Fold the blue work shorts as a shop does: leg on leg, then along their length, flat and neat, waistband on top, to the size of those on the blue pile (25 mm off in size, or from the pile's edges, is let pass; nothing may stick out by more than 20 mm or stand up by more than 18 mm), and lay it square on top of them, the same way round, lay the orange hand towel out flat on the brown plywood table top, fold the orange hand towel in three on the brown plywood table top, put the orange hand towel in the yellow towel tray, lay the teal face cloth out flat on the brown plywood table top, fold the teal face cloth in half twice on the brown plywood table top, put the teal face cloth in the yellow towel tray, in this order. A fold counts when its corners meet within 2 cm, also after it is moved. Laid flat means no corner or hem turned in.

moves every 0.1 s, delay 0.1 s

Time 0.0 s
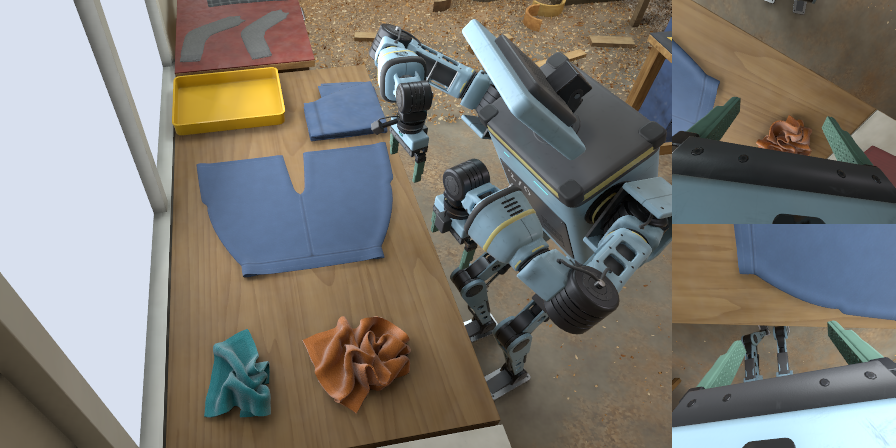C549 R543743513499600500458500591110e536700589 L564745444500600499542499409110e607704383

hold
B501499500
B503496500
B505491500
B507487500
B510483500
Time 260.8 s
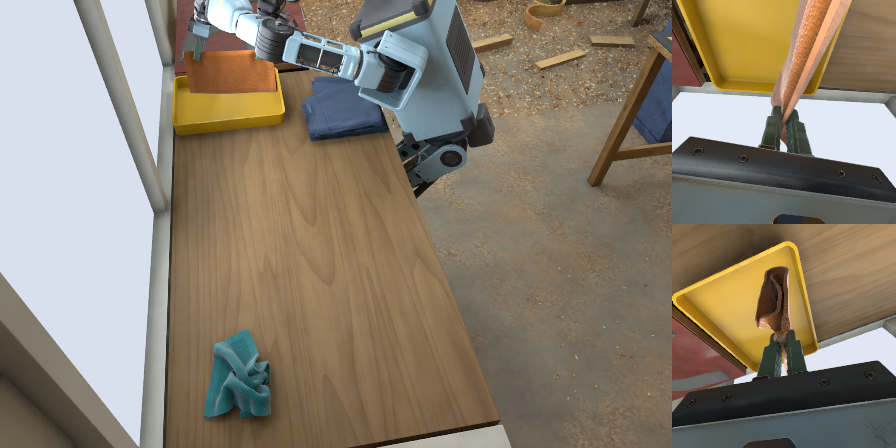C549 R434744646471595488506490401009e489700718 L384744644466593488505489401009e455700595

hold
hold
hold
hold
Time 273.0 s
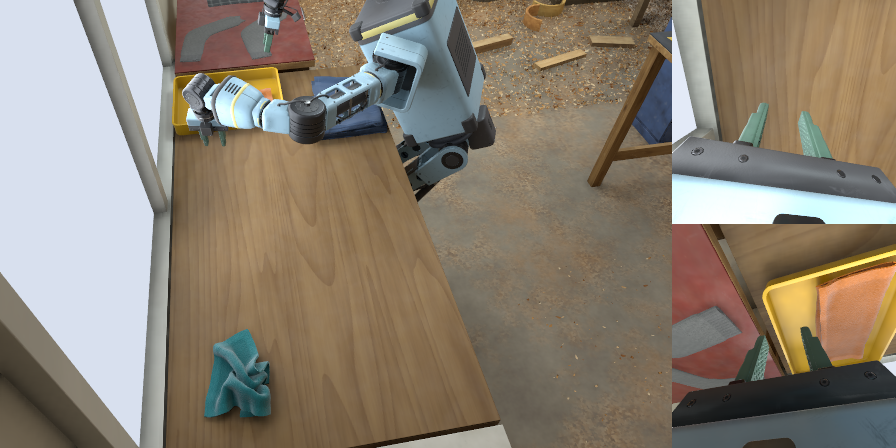C549 R434762693474596496515500401044e499708753 L408768563500598517600500497041e480718528

B492516501
B491518501
B491520501
B490521501
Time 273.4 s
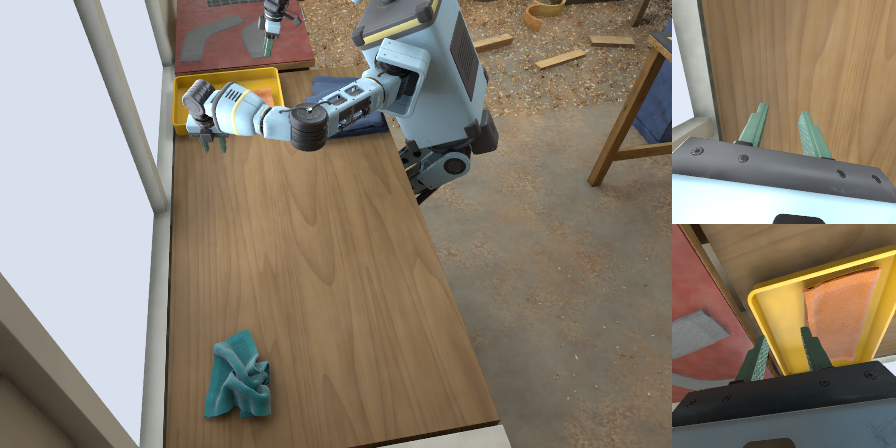C549 R435762686474596496515500401044e500708746 L409768556500598517600500498041e481718520

B489523501
B488525500
B487527501
B486529501
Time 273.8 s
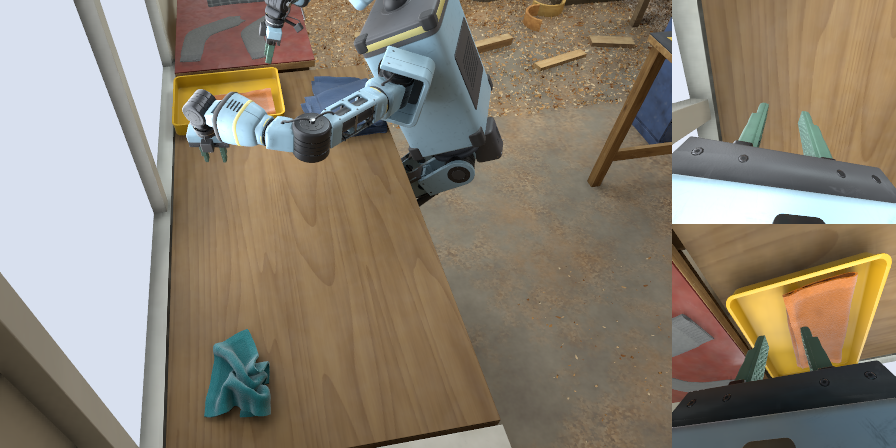C549 R437762675474596496515500401044e502708735 L411768545500598517600500498041e483718509

B486531501
B485532501
B484533502
B484533501
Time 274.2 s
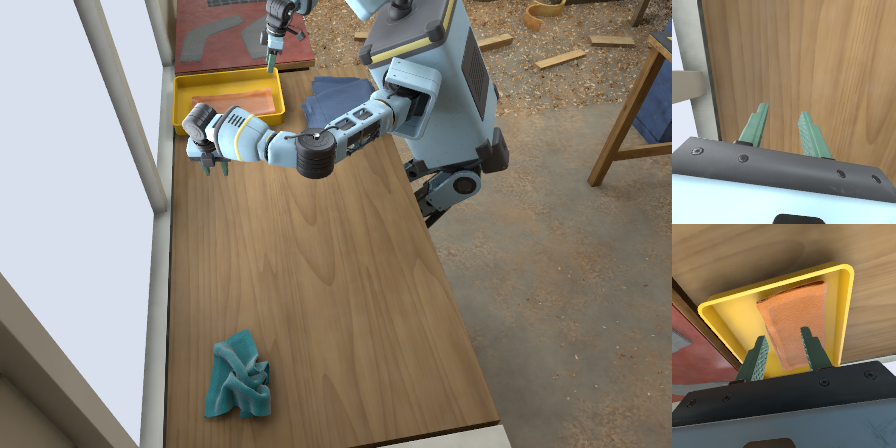C549 R440762660474596496516500401044e504708720 L414768529500598517600500498041e486718494

B484535501
B483536501
B483537502
B482538502
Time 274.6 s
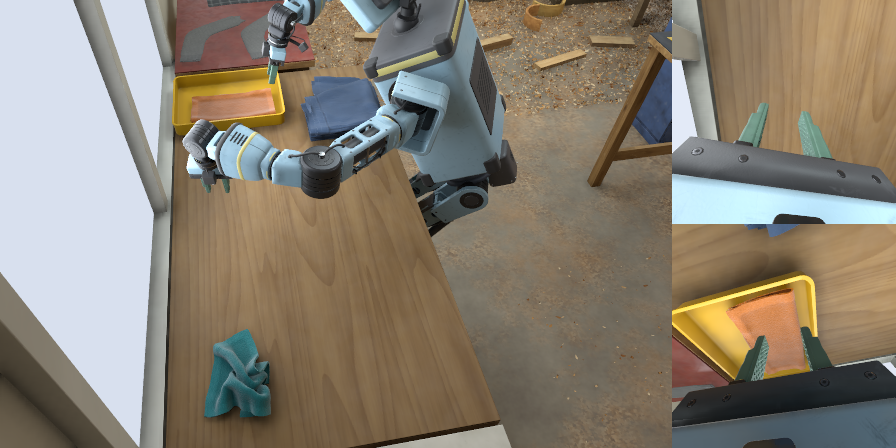C549 R442762642474596496516500401044e507708703 L417768512500598517600500498041e490718477

B482539502
B481540501
B481540501
B481540501
